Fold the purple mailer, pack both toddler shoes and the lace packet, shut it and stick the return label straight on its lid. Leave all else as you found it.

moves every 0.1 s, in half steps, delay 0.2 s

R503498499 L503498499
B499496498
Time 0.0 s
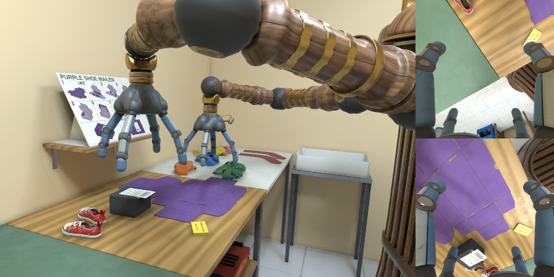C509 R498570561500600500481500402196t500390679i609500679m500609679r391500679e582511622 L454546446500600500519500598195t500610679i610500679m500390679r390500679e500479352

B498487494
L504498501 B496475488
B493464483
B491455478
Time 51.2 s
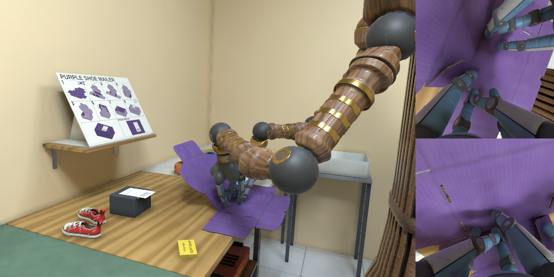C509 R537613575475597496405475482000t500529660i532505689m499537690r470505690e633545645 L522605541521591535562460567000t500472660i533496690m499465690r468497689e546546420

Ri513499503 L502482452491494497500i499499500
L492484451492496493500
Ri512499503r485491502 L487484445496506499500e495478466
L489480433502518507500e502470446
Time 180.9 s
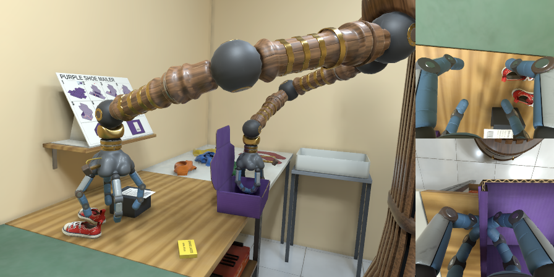C509 R545614586501600501411501455011t500482671i514502670m504512668r487495668e602500660 L427593471500600500412500453117t500569679i569500679m500432679r432500679e512490419

R501500503 L502500505
R502500505 L502498505
L503498503
hold
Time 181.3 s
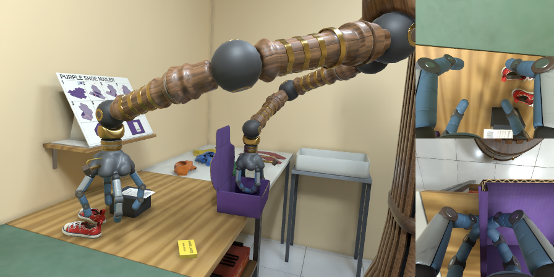C509 R544614586501600501411501455011t500482671i514502669m504512668r487494668e602500660 L427593472500600500412500453117t500569679i569500679m500432679r432500679e512490420

hold
hold
B503500500
B510500500
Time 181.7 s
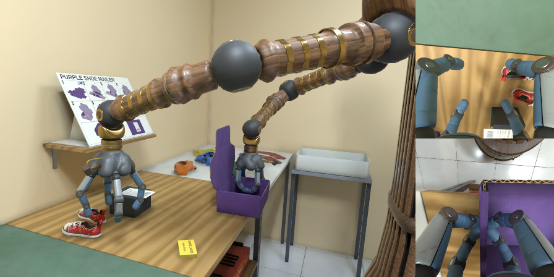C509 R545614587501600501411501455011t500482671i514502669m504512668r487494668e603500661 L427593472500600500412500453117t500569679i569500679m500432679r432500679e512490420

B518500500
Rr513502492 B526500500
B533500500
Rr513502491 B537500500
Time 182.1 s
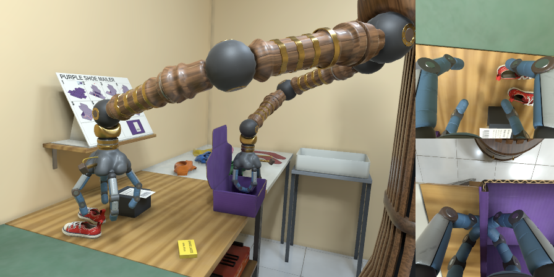C509 R540614589500600501411501455011t500482671i514502669m504512668r487494668e599500662 L422593474500600500412500453117t500569679i569500679m500432679r432500679e508490422

B537500500
B535500500
B530500500
B524500500
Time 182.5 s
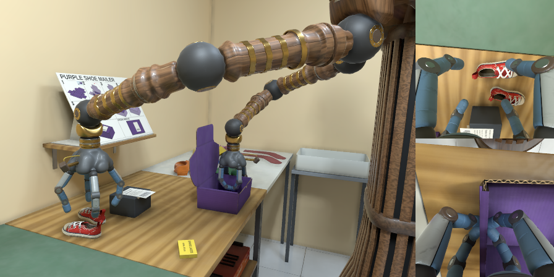C509 R522615596501600501411501455011t500481671i514502669m503512668r487494668e581500670 L404594481500600500412500453117t500569679i569500679m500432679r432500679e490490429

B516500500
B508500500
Rr513502492
Rr513501491
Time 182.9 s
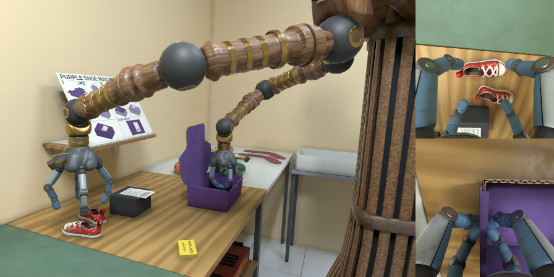C509 R515615599501600501411501455011t500482671i514502669m503512668r487494668e574500672 L397593484500600500412500453117t500569679i569500679m500432679r432500679e483490431

hold
hold
Rm497488492
hold
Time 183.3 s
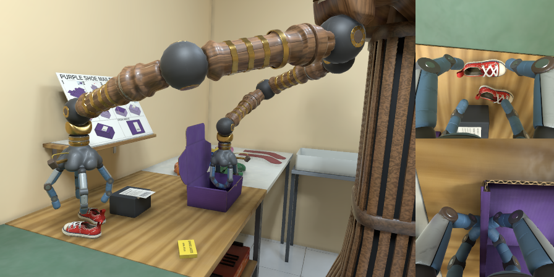C509 R516614598501600501411501455011t500481671i514502669m503512668r488493668e574500672 L398593484500600500412500453117t500569679i569500679m500432679r432500679e483490432

hold
hold
hold
Rt500506496i487499491m497489493r511502493 L503526499
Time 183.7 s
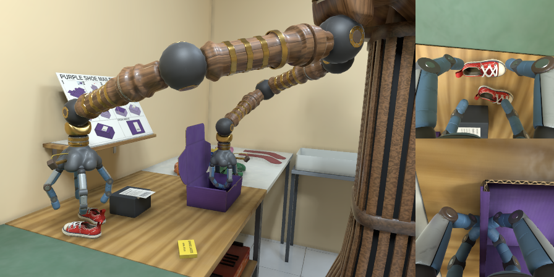C509 R515614599501600501411501455011t500481671i514502669m503512668r488493668e574500672 L398593484500600500412500453117t500569679i569500679m500432679r432500679e483490432

Rt500503498i494499496m499495497r505501497 L503556497
Rt500499500i501500500m500501500r499500500 L503562497
Rt500499500 L503552499
Rt500498500i502500500m500502500r498500500 L504548501e497528533
